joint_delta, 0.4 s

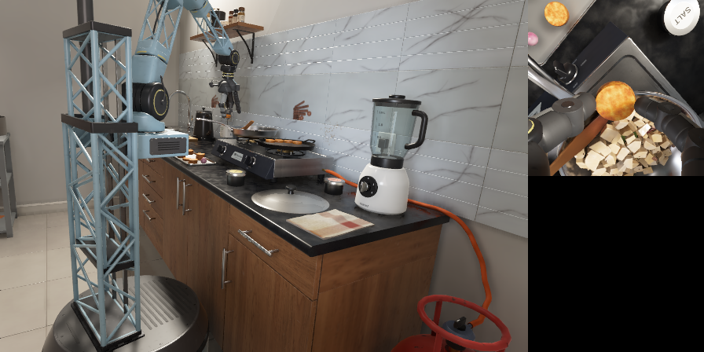R joints -33 18 -12 109 9 48 -14, 624 252 1074, 8 9 -99, 86 49 11, 39, tips 0 -33 175, 30 110 169, 0 29 177, -30 106 171. Torso joints 481. Base. Camera -464 -1168 1157, 68 69 -23, 72 -69 7

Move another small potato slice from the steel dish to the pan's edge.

R610466480511545503379485t500504499i500501499m500494499r500505496
